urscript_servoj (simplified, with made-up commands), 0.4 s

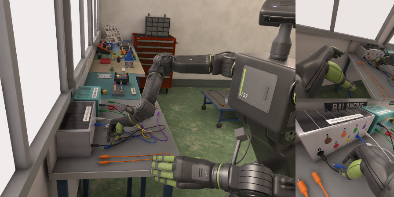R joints 85 37 -114 90 -140 76 -27, 601 -257 33, 43 14 -89, 32 -95 0, 6, tips 15 31 125, 15 62 126, 7 43 75, -10 40 66, -21 39 60. L joints 31 50 -26 99 101 -43 14, 527 162 190, -2 -85 -53, -96 17 -23, 96, tips 15 12 123, 21 -106 124, 4 -106 125, -13 -107 122, -28 -104 102. Torso joints 454. Base. Camera 833 653 602, -37 -86 -36, -92 38 6
right: servoj([1.4910, 0.6396, -1.9834, 1.5736, -2.4500, 1.3198, -0.4722])
right: rq_move(238)
right: set_thumb([0.015, 0.031, 0.125])
right: set_index([0.015, 0.062, 0.126])
right: set_middle([0.007, 0.043, 0.075])
right: set_ring([-0.010, 0.040, 0.066])
right: set_little([-0.021, 0.039, 0.060])
left: servoj([0.5489, 0.8714, -0.4589, 1.7329, 1.7691, -0.7484, 0.2480])
left: rq_move(0)
left: set_thumb([0.015, 0.012, 0.123])
left: set_index([0.021, -0.106, 0.124])
left: set_middle([0.004, -0.106, 0.125])
left: set_ring([-0.013, -0.107, 0.122])
left: set_little([-0.028, -0.104, 0.102])
set_torso([0.454])
set_base([0.000, 0.000, 0.0000])

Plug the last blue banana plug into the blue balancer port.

right: servoj([1.4543, 0.6172, -1.9898, 1.5251, -2.4729, 1.2900, -0.4580])
left: servoj([0.5483, 0.8720, -0.4584, 1.7339, 1.7697, -0.7482, 0.2482])
